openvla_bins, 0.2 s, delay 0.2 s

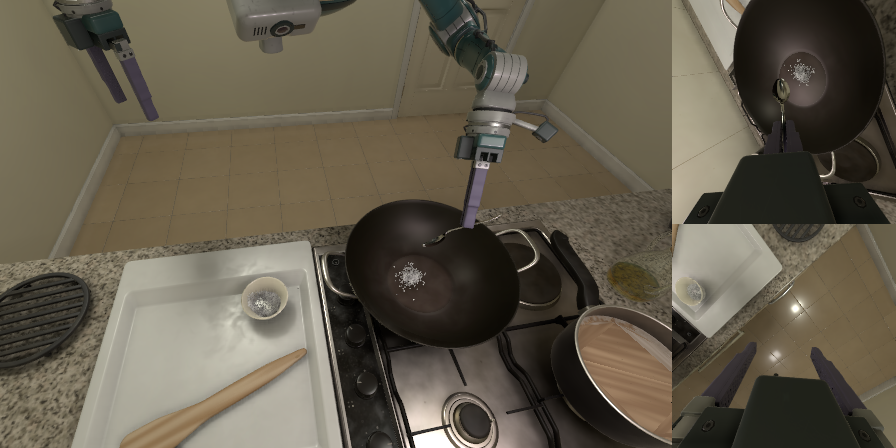R -343 -205 525, -4 64 77, -82 -46 34, 80. L 224 -7 526, -12 97 23, 20 -21 96, 6. Camera 575, 4 -64 -77

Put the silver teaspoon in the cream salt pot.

128 128 128 128 128 128 255 124 125 126 158 94 131 0
